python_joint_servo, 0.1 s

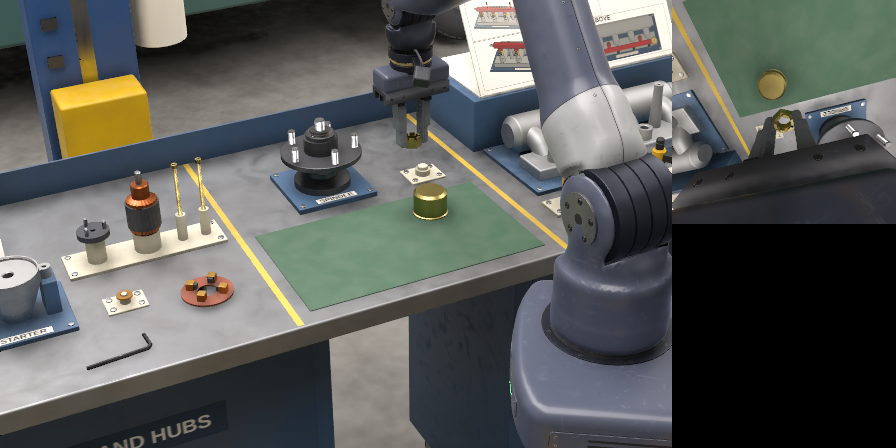R joints 55 43 76 0 62 1, 349 -417 124, -1 0 -100, 83 56 -1, 26. Torso joints 554. Base. Camera 181 1178 910, 16 -85 -51, -99 -16 -4
arm.servo_j([0.961, 0.749, 1.318, -0.008, 1.076, 0.019])
arm.gripper.move(0.026)
torso.move(0.554)
base.move(0.000, 0.000, 0.000)

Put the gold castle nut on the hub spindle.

arm.servo_j([0.916, 0.811, 1.174, -0.008, 1.156, -0.388])
arm.gripper.move(0.001)
